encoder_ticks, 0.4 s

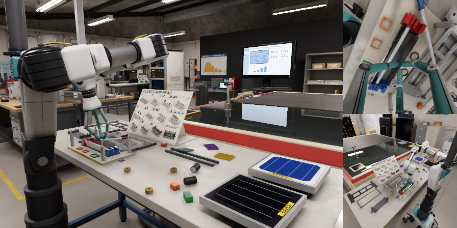R joints 103 -4 -101 115 -95 78 -70, 283 154 70, 20 3 -98, 97 16 21, 11, tips 0 -12 199, 10 6 200, -11 6 200. Torso joints 378. Base. Camera -93 -925 374, 59 79 -18, 80 -60 -2
3225,2004,899,3352,963,2938,1248,11,0,-12,199,10,6,200,-11,6,200,378,0,0,2048

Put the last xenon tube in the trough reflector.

3226,2001,921,3313,1001,2956,1367,15,0,-15,199,13,7,200,-13,8,200,378,0,0,2048
